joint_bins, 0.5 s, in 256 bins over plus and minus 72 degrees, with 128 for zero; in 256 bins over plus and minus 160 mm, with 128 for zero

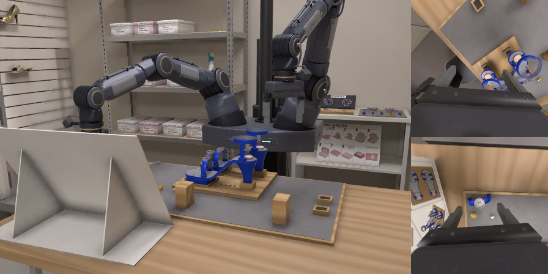R joints 9 72 -11 28 -9 76 73, 678 -337 863, 0 0 -100, -99 -12 0, 82. L joints -28 19 -19 112 -16 55 68, 397 169 998, 0 -1 -100, 74 -67 0, 110. Torso joints 530. Base. Camera 1524 409 1199, -89 -40 -22, -40 91 -2

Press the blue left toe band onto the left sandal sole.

128 128 128 128 128 128 128 191 150 121 125 125 125 128 76 254 128 128 128 128
